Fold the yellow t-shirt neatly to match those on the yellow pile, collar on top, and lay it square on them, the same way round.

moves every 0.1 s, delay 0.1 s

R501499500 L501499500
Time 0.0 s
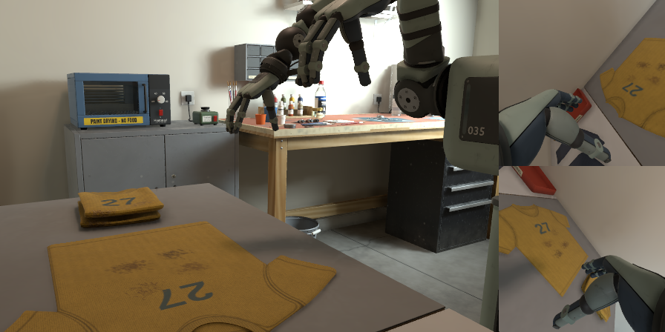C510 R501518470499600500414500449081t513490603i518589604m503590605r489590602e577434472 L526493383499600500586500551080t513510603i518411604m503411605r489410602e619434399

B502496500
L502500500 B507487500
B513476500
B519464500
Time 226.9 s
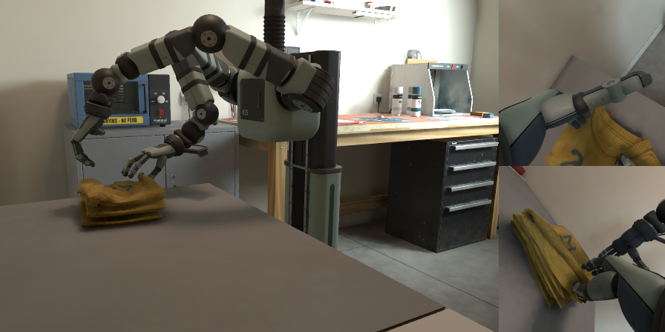C510 R428560524468590471434457439039t515541602i518588604m504597604r489596600e444468568 L398544512528595513586469541042t596508550i518452605m503452605r489452602e474466516

R499501499
R498500499
R498500499
R498500498
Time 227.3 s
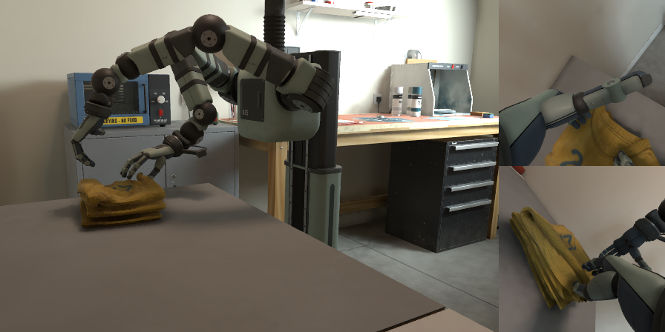C510 R427560523468590471434457439039t515541602i518588604m504597604r489596600e443469569 L398543512528595513586469541042t596508550i518452605m503452605r489452602e474466516

R498500498
R498500499
R499500500
R500500500
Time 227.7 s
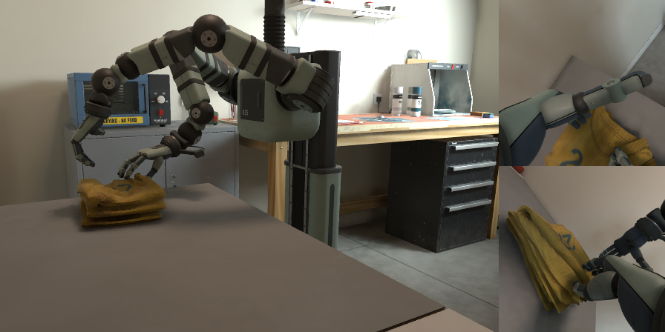C510 R425560522468590471434457439039t515541602i518588604m504597604r489596600e443468569 L398544512528595513586469541042t596508550i518452605m503452605r489452602e474466516

hold
hold
hold
R501499500e496503502
R501497499e495504503
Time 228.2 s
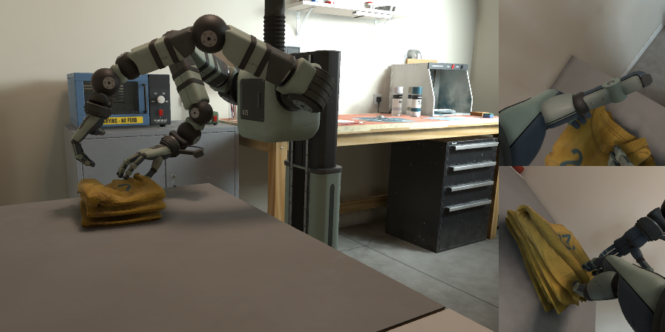C510 R425560522468590471434457439039t515541601i518588604m504597604r489596600e442468570 L398544512528595513586469541042t596508550i518452605m503452605r489452602e474466516

R502496499499500501500e493503504
R502495500e492503505
R502495500500500500500
R503494501501500499500
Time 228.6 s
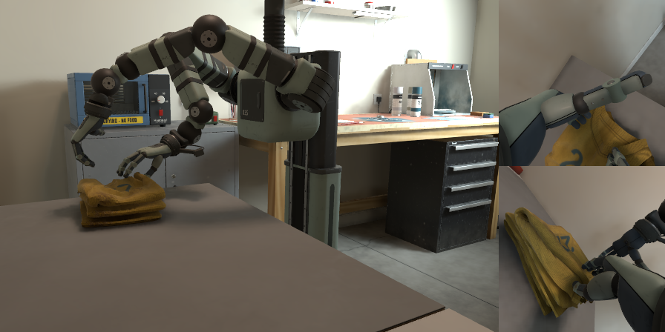C510 R425559521467590470434456440039t515541602i518588604m504597604r489596600e440469571 L398544512528595513586469541042t596508550i518452605m503452605r489452602e474466516

R504495502
hold
hold
R503498501501500499500
